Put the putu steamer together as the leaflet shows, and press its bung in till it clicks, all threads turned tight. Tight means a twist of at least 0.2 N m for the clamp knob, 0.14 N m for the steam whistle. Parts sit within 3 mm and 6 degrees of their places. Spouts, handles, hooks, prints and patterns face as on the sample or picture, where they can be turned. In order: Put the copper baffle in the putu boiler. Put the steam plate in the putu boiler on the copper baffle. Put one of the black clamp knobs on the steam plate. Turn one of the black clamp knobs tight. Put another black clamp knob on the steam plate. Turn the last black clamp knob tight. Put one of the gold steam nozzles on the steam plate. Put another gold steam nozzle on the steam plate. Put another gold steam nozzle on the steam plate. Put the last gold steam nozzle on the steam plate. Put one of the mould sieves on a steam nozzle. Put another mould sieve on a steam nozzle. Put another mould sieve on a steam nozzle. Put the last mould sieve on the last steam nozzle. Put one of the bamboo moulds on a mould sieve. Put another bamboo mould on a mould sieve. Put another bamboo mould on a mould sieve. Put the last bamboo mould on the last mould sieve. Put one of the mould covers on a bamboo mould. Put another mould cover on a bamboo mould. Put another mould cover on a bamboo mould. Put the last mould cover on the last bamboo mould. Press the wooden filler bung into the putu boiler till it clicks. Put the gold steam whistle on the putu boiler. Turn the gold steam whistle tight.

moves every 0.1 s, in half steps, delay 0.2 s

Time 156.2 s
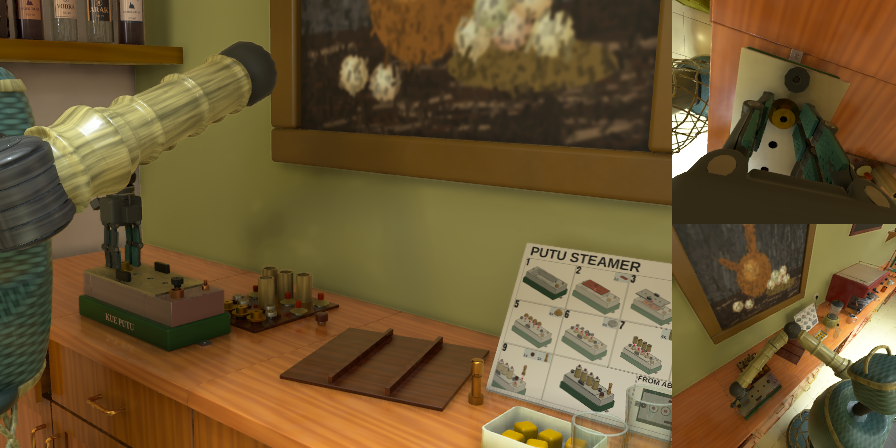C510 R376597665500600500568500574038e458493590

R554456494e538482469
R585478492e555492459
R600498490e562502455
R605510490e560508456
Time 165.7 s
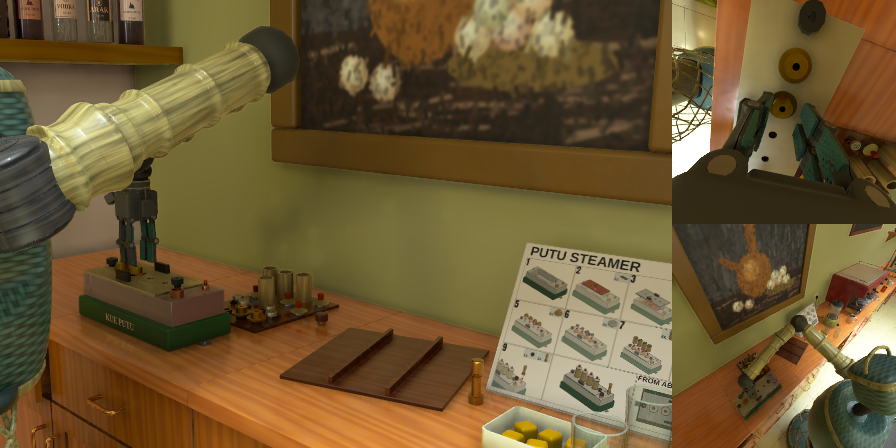C510 R389592655500600500567500574038e469487580

R610508491e563510447
R613510490e559512446
R610510491e554512447
R608510491e552514448
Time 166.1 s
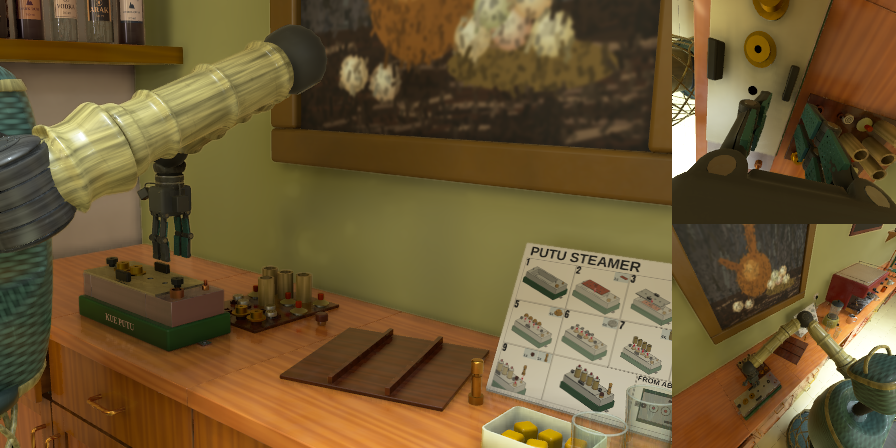C510 R411590653500600500567500574043e481487570

R608514491e549518449
R604522492
R587546493
R562568494e524542488
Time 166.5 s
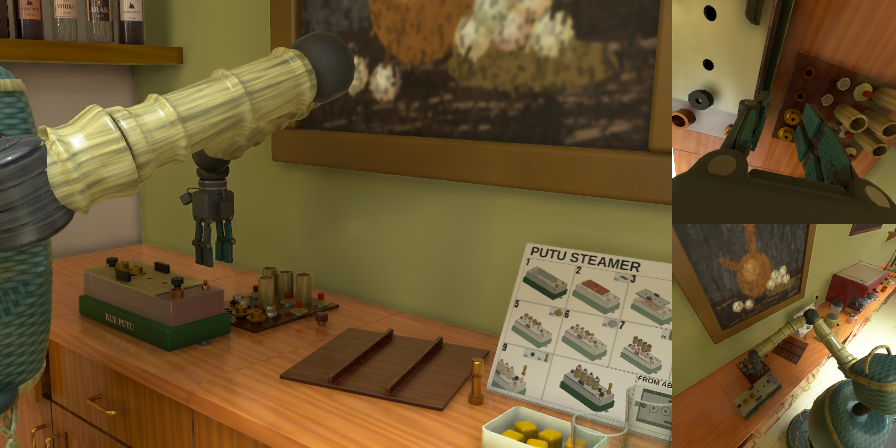C510 R435593652500600500568500574043e493491558

R532574496
R511562499
R500540500
R498524499
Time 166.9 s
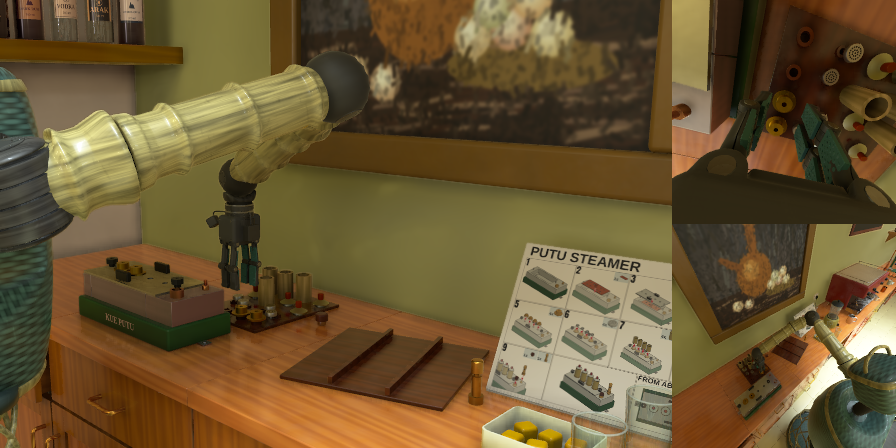C510 R446607651500600500567500574043e499499554

R498516501
R500512500e504514501
R500508500e504512499
R500504500
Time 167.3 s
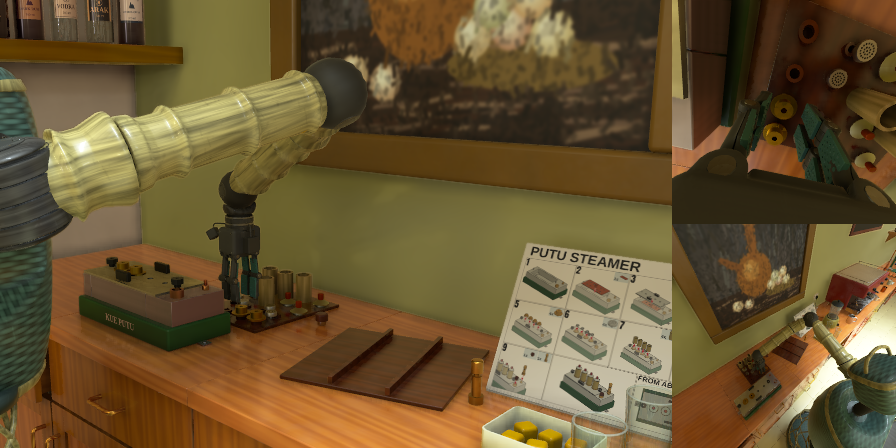C510 R446612651501600500567500574043e498501556

hold
hold
R500516500
R500530500
